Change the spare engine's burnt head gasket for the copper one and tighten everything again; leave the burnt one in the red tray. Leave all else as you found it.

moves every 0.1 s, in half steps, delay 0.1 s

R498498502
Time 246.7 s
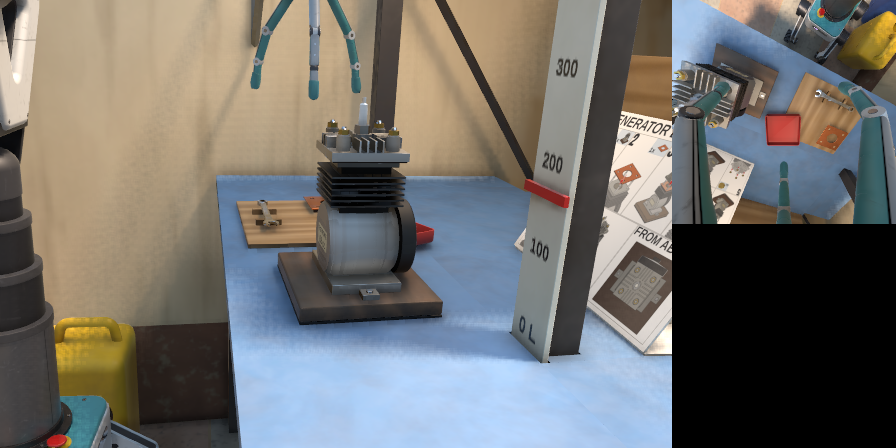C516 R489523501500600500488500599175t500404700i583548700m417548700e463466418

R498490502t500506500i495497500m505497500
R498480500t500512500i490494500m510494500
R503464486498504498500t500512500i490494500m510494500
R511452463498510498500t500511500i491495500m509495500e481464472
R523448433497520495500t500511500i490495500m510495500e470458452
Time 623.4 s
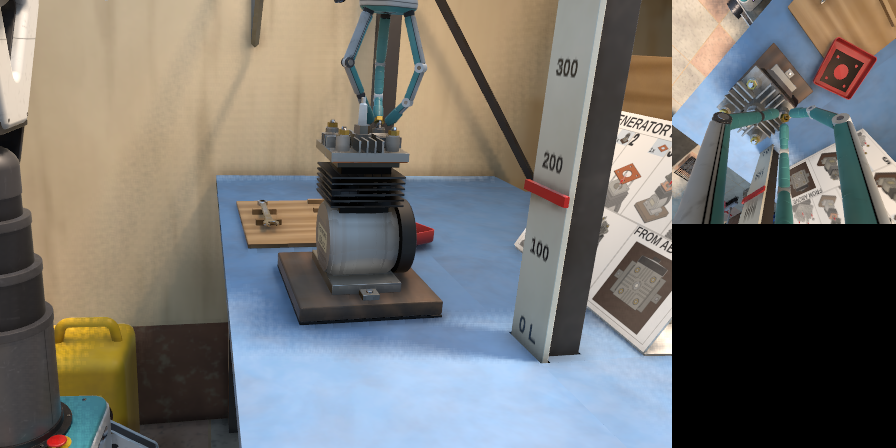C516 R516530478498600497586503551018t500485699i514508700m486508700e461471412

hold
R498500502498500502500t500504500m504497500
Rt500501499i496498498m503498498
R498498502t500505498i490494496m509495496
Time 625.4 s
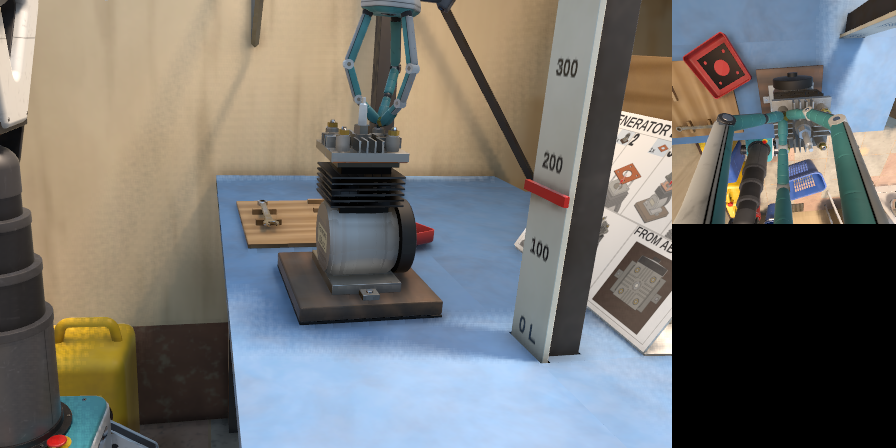C516 R516530478496600494455493411003t500493697i509505699m494501697e462469415

R497502506496656491500i485493494m508500498
R497502504496656491500e497494495
R497502504494656491500i486490494m508501499
R497502504494656491500
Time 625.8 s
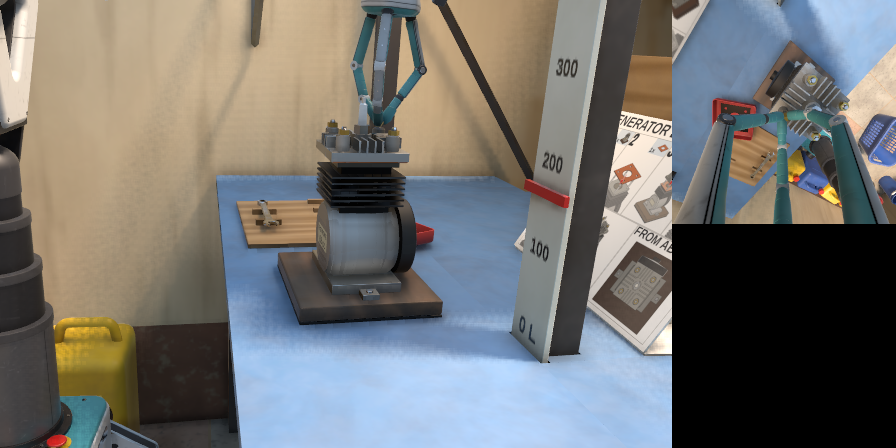C516 R516530478496600494403495478002t500493697i508506699m494500696e462469415

R497502504494654491500m508502498
R497502504496654491500
R497502504496654491500
R498502502496656491500t501505499i485490493m508502499
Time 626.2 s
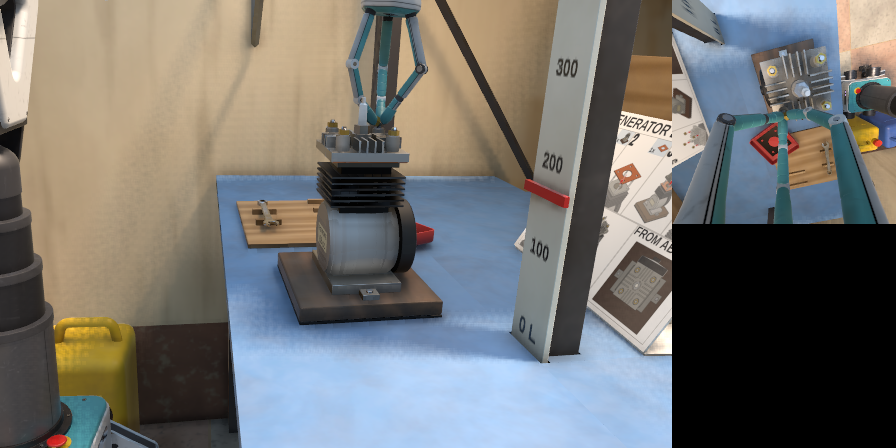C516 R516530478497600494420501560002t500493697i509505699m495501697e462467415

R496502501494656491500
R496504501495630493500t500503499i492495496m504501499
R495504503497584495500t500500499i500501500m500499499
Rt500499499i501501500m499499499
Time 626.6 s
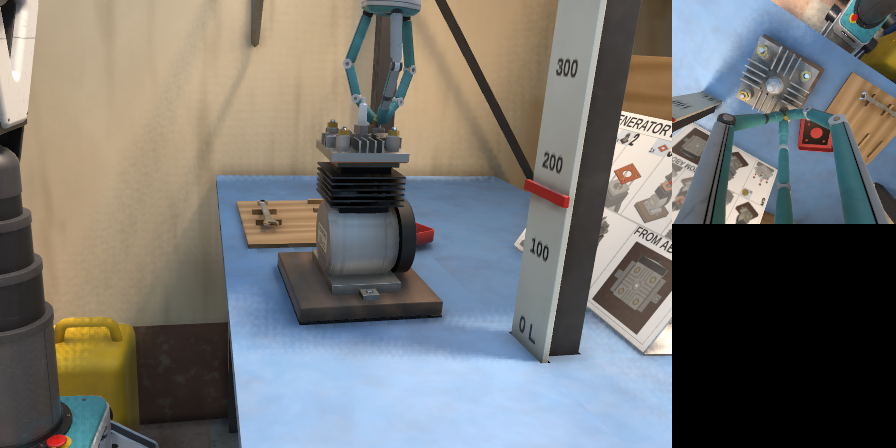C516 R516530478497600494488506599003t500493697i509505699m495502697e461467415

Rt500499500i502501500m499500500
Rt500498500i502501500m498500500
hold
R498498502502474502500m499500500
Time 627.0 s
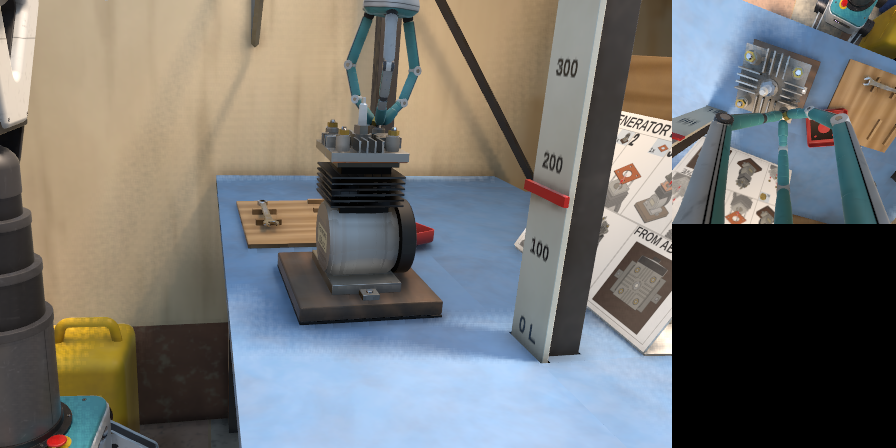C516 R516531478496600494499506600008t500490697i512506699m492503697e461467415

R498492502503426505500
R498490502505384507500e502498502
R498492502505358507500t500500501
R497494504504350509500i501501500m499501500
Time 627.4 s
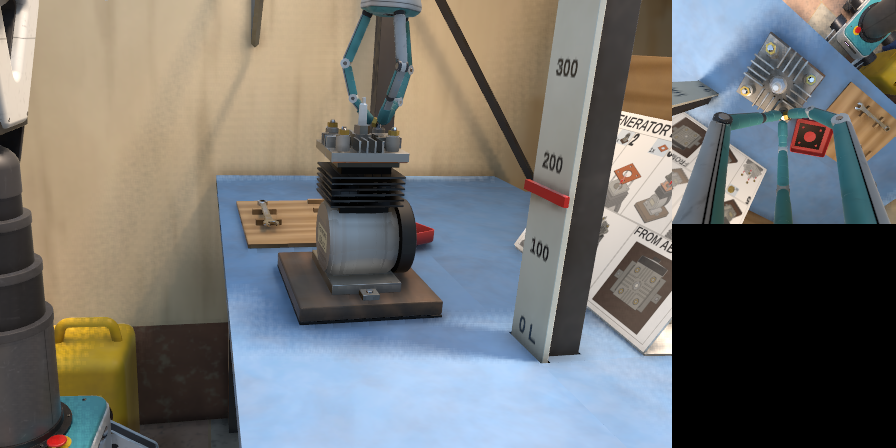C516 R516530478496600494459504591009t500489697i512506699m491503697e462467415

R497496504504346509500t500498501m498503501
R498496502506344509500t500497501i501501500m497503501
R498496502506344509500t500497501m497503501
R498496502506344509500m498502501
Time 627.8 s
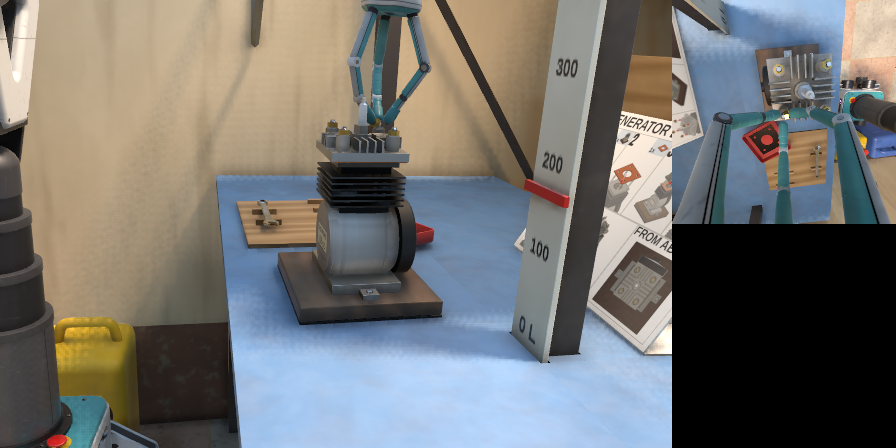C516 R516530478496600494404498529014t500487698i513508699m489505698e462467415

R498498502506346509500t500499501
R497498504506346509500t500499501m499501501
R498498502507344507500
R498498502507344507500e500504498
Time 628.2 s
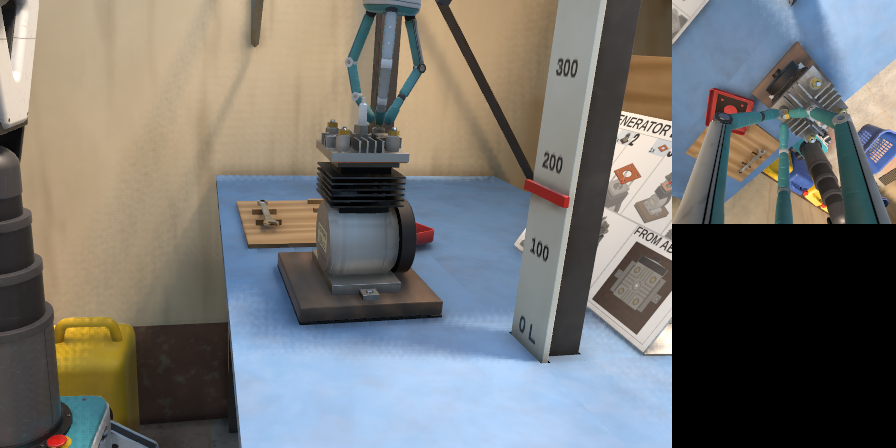C516 R516530478496600494416493445017t500485699i513508699m487507699e462469415

R496498501507344507500
R498498502504344509500
R498498502504344509500t500499500
R498498502506346509500
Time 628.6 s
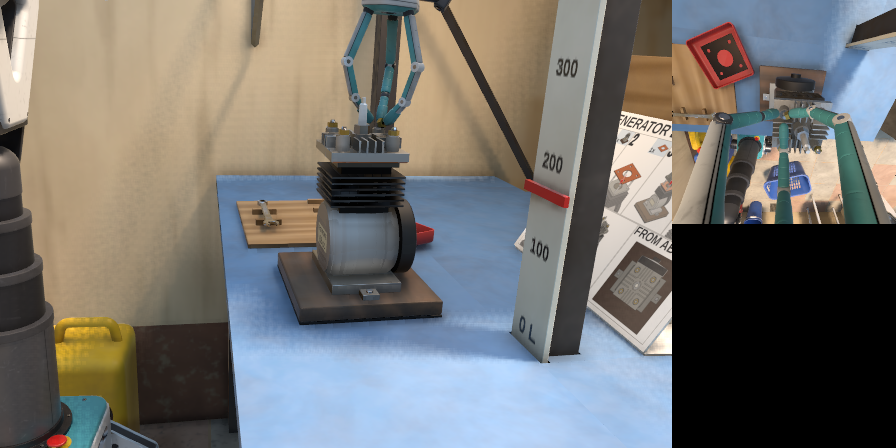C516 R516530478496600494500494400018t500485700i513508699m487507699e462470415

R498496502506346509500m499501500
R498496502506346509500
R498498502506344509500
R497498504506344509500e500502500
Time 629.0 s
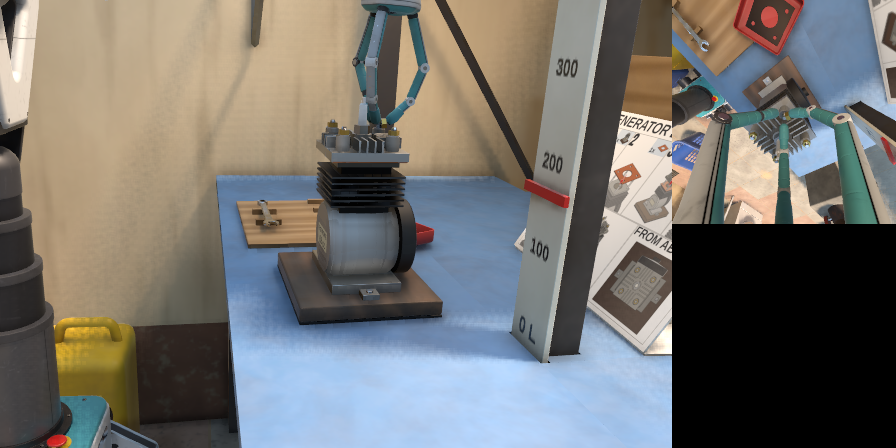C516 R516530478496600494568499427019t500484700i513508699m486508699e462470415

R497498504506344509500
R498500502506344509500t500505500i496498500m504498500
R496504501504344509500
R496506501505370507500t500505500m504498500
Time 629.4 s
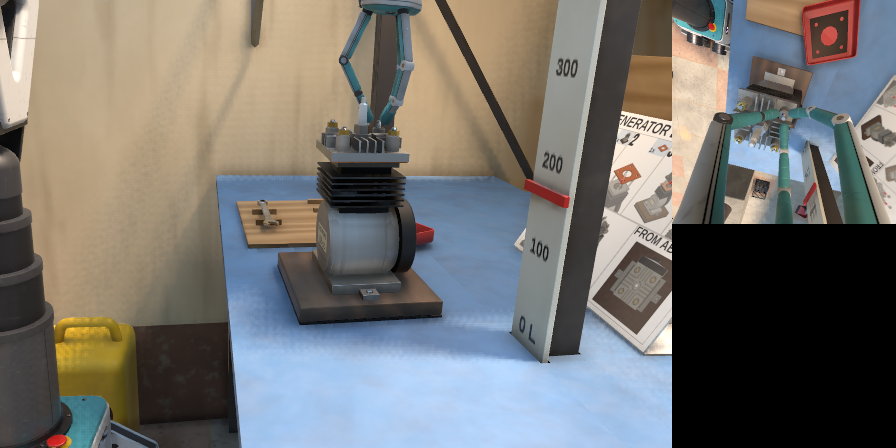C516 R516530478496600494600505506014t500487700i512507699m488507699e462471415

R498504502503418505500t500501500m501499500
R498500502t500506498i494496498m506496498
R498498502500486500500t500501500i499499500m501499500
Rt500503499i498499499m503498499
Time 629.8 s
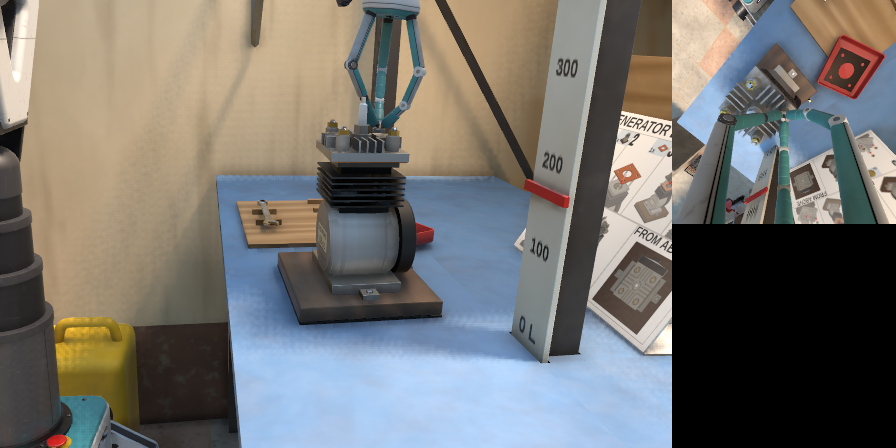C516 R516531478496600494586507550005t500491699i507504698m491505699e462472415

Rt500506498i495497498m507496497
Rt500508497i492496497m509495496
R498498502500508500500t500505499i496498499m506496498
R498498502498550498500t500506498i495497498m507496497
R498498502497596493500t500507498i494496498m508495497
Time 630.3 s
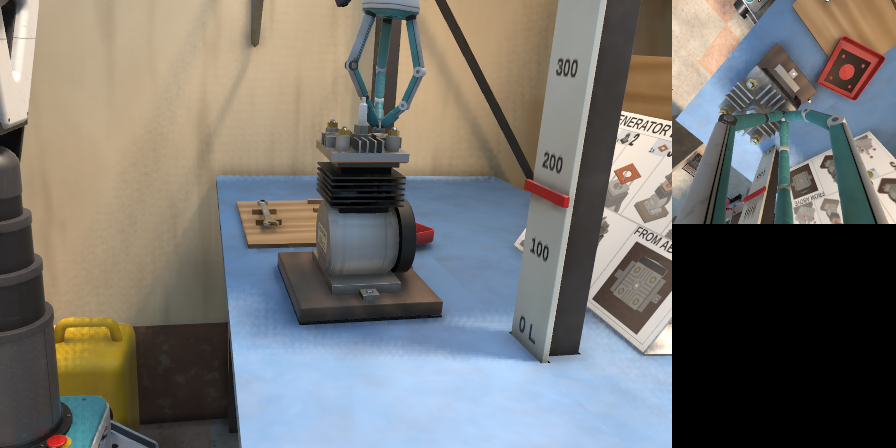C516 R516531478496600494586506550003t500492699i506504698m492505698e462472415

R498498502496632491500t500506498i494497498
R497498504494648491500m507494497e500496500
R498498502494652491500m506493497
R498498502494654491500i492499497m505491497
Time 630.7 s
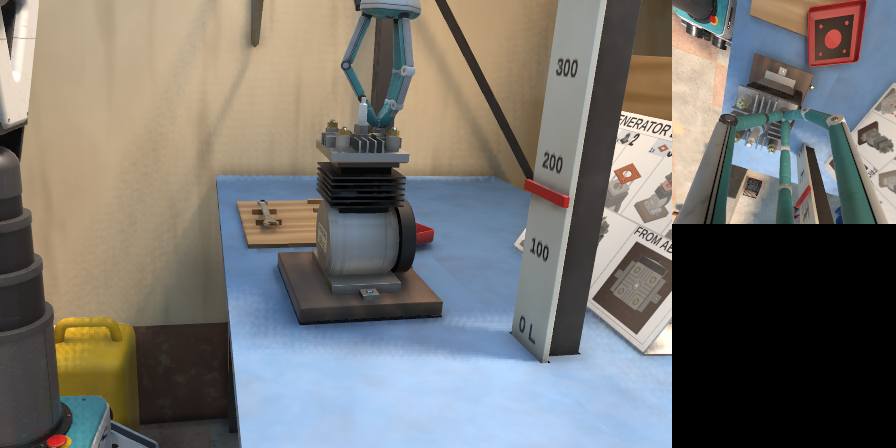C516 R516531478496600494598503481003t500492699i506502698m493507698e462471415

R496498501494654491500
R496498501494656491500t500504498i494502498m503490497
R496498501494656491500i495504499m501489498
R496496501494656491500i495505499e498492500
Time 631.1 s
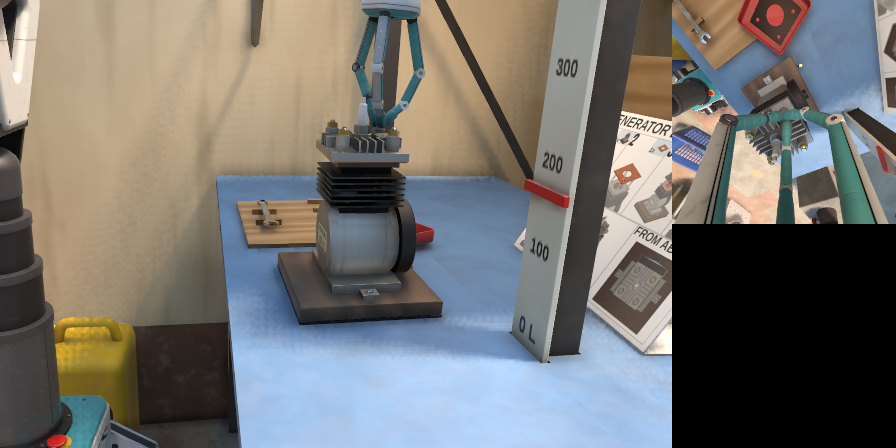C516 R516531478496600494549497413003t500493698i506501697m494508698e462471415

R496496501494656491500t500505498i490503497m505486496
R496498499494656491500t500507498i485500495m513493495
R496498499494656491500t500507497m512500496
R494498499494656491500t500507498
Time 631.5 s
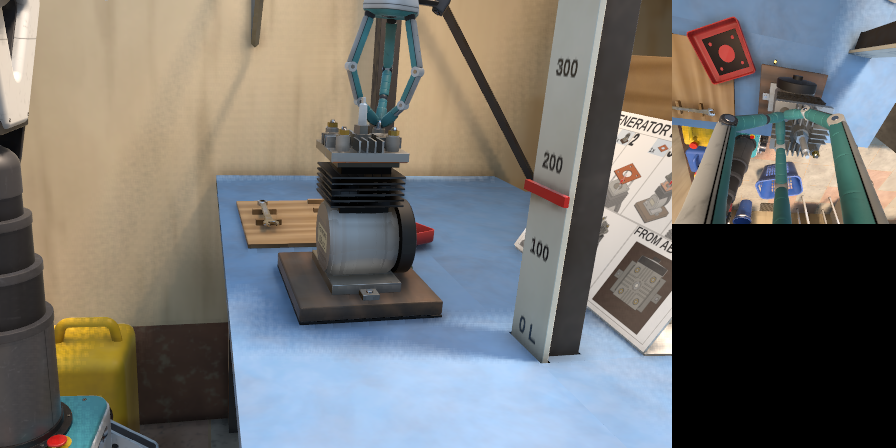C516 R516531479496600494475493403000t500495697i507501697m493498697e462470415

R492496499494656491500t500506498i488502497m510500497
R492498499494656491500i489502497m510499497
R492498499494654491500t500505499i490503498m509499498
R492498501494654491500t500504499i492501498m508500498
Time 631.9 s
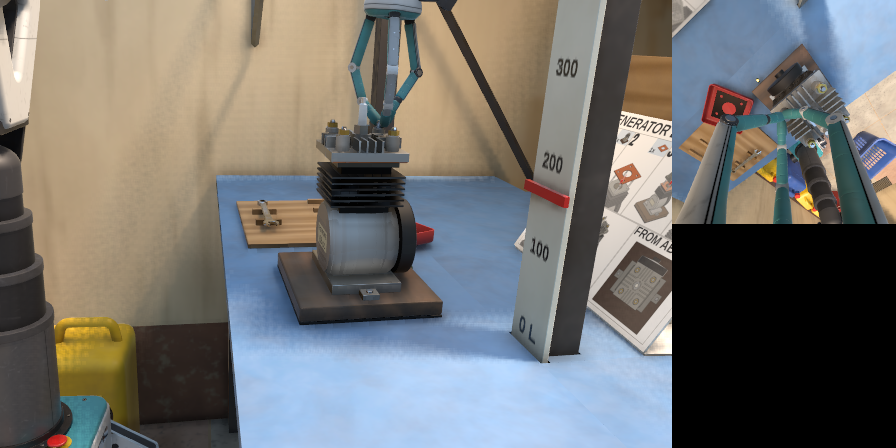C516 R517531478496600494410494458000t500495698i507499697m493500698e462469415

R491498502493654493500t500504499i493502498m507500498e498496500
R491498502495656493500t500502499i494504499m504501499e498490500
R491498502495656493500t500502500i496506500m502501500e496492497
R491498502494656491500t500501500i497508501m501501500
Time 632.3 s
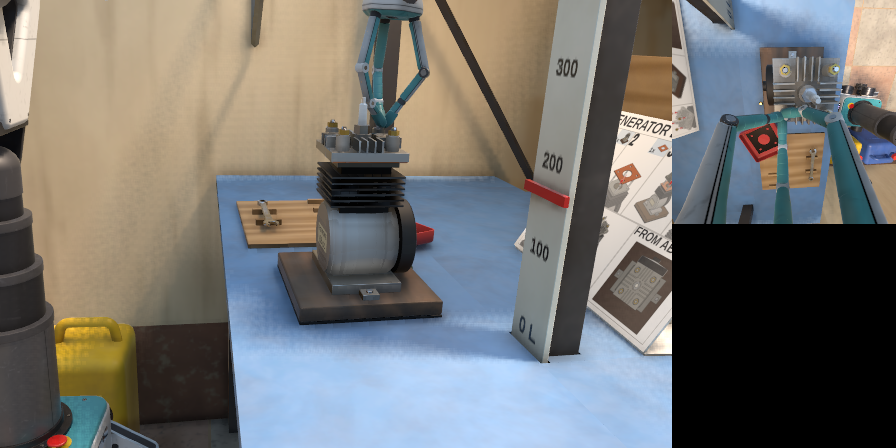C516 R517531478496600494409499542001t500494698i508496697m494501698e462468414

R491498504494656491500t500501500i498507501m500501500
R493498507493648493500t500501500i498505501m501500500
R495498505495606495500i499497499
R497498506498560498500t500501499i500494498m501500500
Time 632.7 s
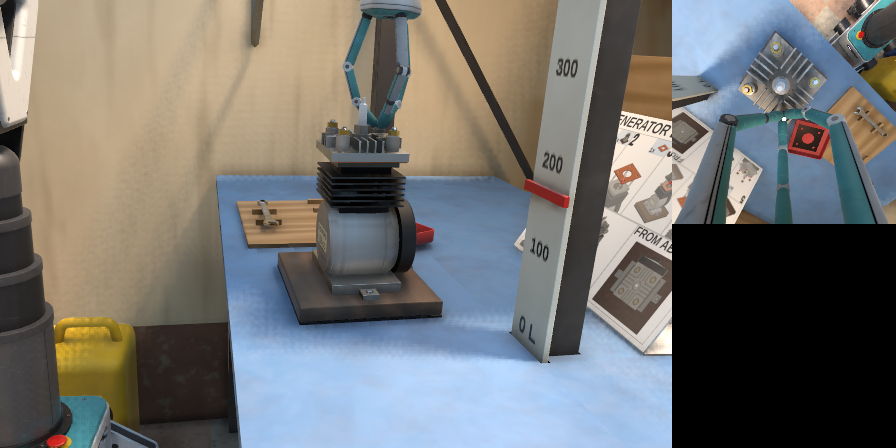C516 R516531478496600494473505596005t500491700i508503699m492502699e461467414

R497498504t500501499i501496499m500500499
Rt500500499i501499499m499501500
Rt500499499i502501500m498501500
Rt500495499i504503500m495503500
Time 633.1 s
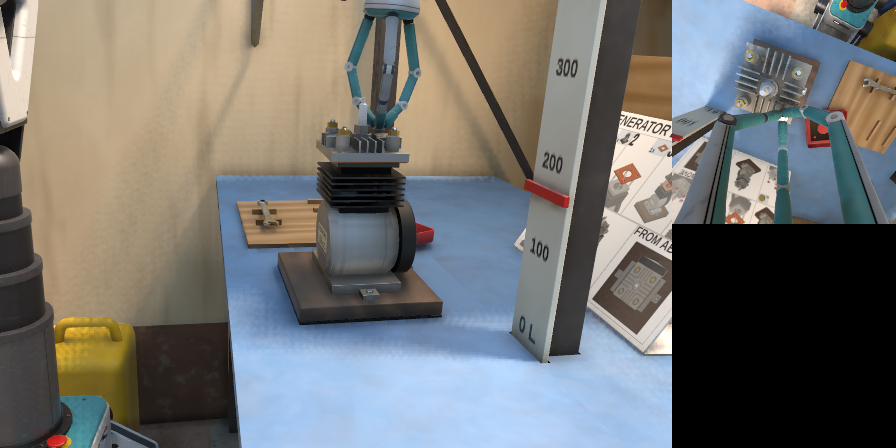C516 R516531478496600494499506600007t500490699i510498698m491503698e461467415

Rt500494500i504506501m495504501
Ri502507502m497504501
Rt500499501i501506501
R498498502500492500500
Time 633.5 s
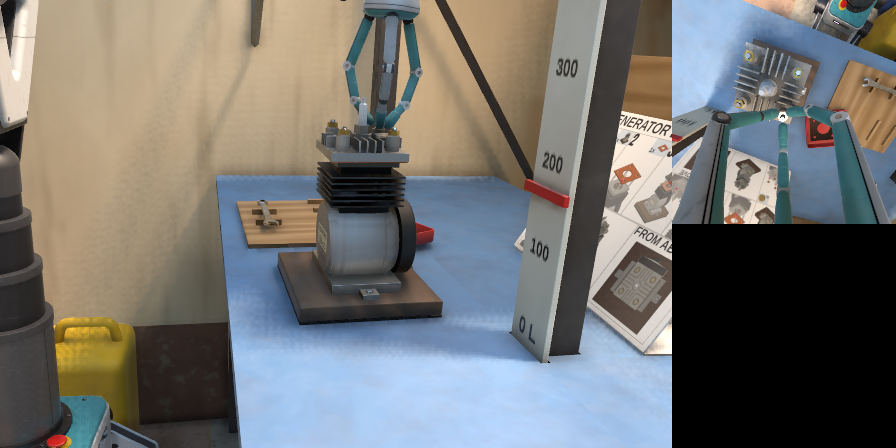C516 R516531478496600495499505600017t500484699i513504699m486507699e461467415

R498494502502452502500
R498490502503406505500i500501500
R498490502505368507500
R498492502505352507500
